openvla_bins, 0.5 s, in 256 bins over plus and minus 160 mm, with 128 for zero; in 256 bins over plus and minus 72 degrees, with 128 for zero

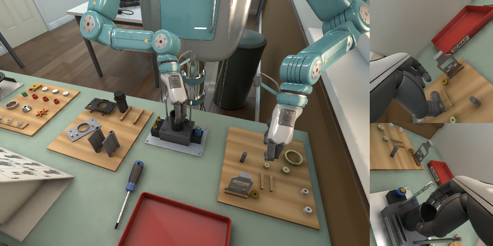R -24 -32 622, -5 69 73, 24 71 -66, 43, tips 16 16 124, 21 74 125, 4 74 125. L 226 76 507, -1 67 74, 28 -71 64, 15, tips 18 -26 106, 17 -68 107, 6 -43 74. Base. Camera 567, 1 -67 -74

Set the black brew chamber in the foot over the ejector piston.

128 128 128 128 128 128 142 128 117 129 128 137 129 128 135 129 128 128 128 128 128 128 39 128 128 128 128 128 128 128 128 128 128 128 128
